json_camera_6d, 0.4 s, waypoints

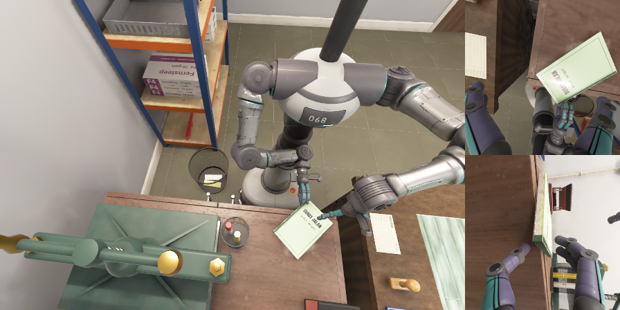R 241 159 729, -7 94 -33, -3 -33 -94, 29, tips 0 -21 96, 8 20 96, -8 21 96. L 307 178 599, 2 57 82, -100 2 2, 83, tips 0 66 85, 8 -65 86, -8 -65 87. Camera 700, -1 -46 -89
{"right": {"position": [0.241, 0.159, 0.729], "rotation": [0.997, 0.060, -0.050, -0.027, -0.331, -0.943], "gripper": 0.029, "thumb": [0.000, -0.021, 0.096], "index": [0.008, 0.020, 0.096], "middle": [-0.008, 0.021, 0.096]}, "left": {"position": [0.307, 0.178, 0.599], "rotation": [0.008, 0.824, -0.566, -1.000, 0.020, 0.015], "gripper": 0.083, "thumb": [0.000, 0.066, 0.085], "index": [0.008, -0.065, 0.086], "middle": [-0.008, -0.065, 0.087]}}

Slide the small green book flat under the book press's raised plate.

{"right": {"position": [0.257, 0.173, 0.722], "rotation": [0.990, 0.114, -0.078, -0.036, -0.331, -0.943], "gripper": 0.019, "thumb": [0.000, -0.015, 0.096], "index": [0.008, 0.014, 0.096], "middle": [-0.008, 0.014, 0.096]}, "left": {"position": [0.307, 0.178, 0.598], "rotation": [0.008, 0.824, -0.566, -1.000, 0.020, 0.015], "gripper": 0.083, "thumb": [0.000, 0.065, 0.086], "index": [0.008, -0.065, 0.087], "middle": [-0.008, -0.065, 0.086]}}
